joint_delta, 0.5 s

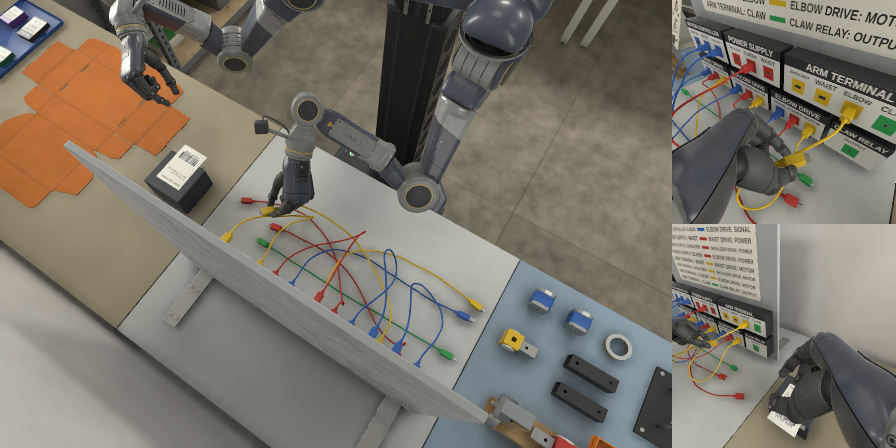R joints 63 47 -12 90 81 -115 -6, 415 -369 271, -1 62 -79, 96 24 17, 12, tips 15 28 124, 15 66 126, 6 44 74, -10 40 66, -22 39 59. L joints -8 41 -59 99 -15 -109 123, 486 -51 159, 48 -37 -80, -59 -81 1, 4, tips 15 -33 125, 16 -59 126, 7 -45 63, -10 -43 56, -22 -42 51. Torso joints 530. Base. Camera 743 310 1056, -31 -23 -92, -54 84 -3

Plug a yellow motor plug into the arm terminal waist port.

R500500500500500500500499t500500500i500500500m500500500r500500500l500500499 L270507801357298445492496t502481494i503518493m500500500r500500500l500500500 B500500500
